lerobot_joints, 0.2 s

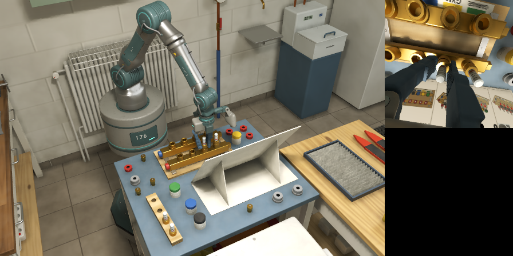R joints -24 30 114 1 36 32, 478 202 952, -1 0 -100, 14 99 0, 26. Torso joints 226. Base. Camera 1512 -313 1973, -72 31 -63, 43 90 -5
{"j1.pos": -24.2, "j2.pos": 30.2, "j3.pos": 114.2, "j4.pos": 0.6, "j5.pos": 35.8, "j6.pos": 31.5, "grip.pos": 28, "t1.pos": 226.1, "forward.pos": 0.0, "left.pos": 0.0, "turn_left.pos": 0.0}

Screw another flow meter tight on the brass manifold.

{"j1.pos": -23.8, "j2.pos": 30.5, "j3.pos": 113.3, "j4.pos": -0.3, "j5.pos": 36.4, "j6.pos": 61.9, "grip.pos": 16, "t1.pos": 226.2, "forward.pos": 0.0, "left.pos": 0.0, "turn_left.pos": 0.0}
